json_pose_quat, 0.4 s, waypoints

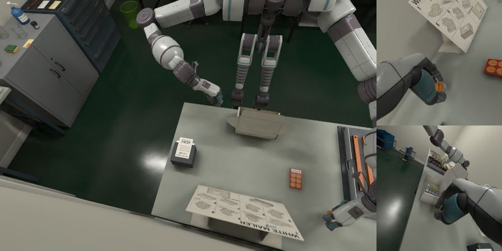R 490 -216 148, 5 20 -98, 27 94 20, 8, tips 22 44 153, 30 73 155, 6 72 155. L 942 380 59, 2 -1 -100, -78 62 -2, 35, tips 21 -24 153, 30 -78 154, 5 -81 155. Base. Camera 1124 -102 1094, -43 -21 -88, -24 96 -12
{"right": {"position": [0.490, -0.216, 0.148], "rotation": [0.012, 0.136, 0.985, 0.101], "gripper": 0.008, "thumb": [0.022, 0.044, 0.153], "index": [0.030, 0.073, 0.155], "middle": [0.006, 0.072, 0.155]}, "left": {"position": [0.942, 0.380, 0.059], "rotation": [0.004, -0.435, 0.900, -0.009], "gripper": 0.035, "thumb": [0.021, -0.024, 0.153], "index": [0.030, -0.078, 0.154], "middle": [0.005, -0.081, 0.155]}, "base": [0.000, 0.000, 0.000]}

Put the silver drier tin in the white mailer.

{"right": {"position": [0.489, -0.217, 0.148]}, "left": {"position": [0.939, 0.379, 0.162], "rotation": [0.004, -0.433, 0.901, -0.010], "gripper": 0.020, "thumb": [0.022, -0.039, 0.151], "index": [0.029, -0.071, 0.152], "middle": [0.006, -0.074, 0.152]}}
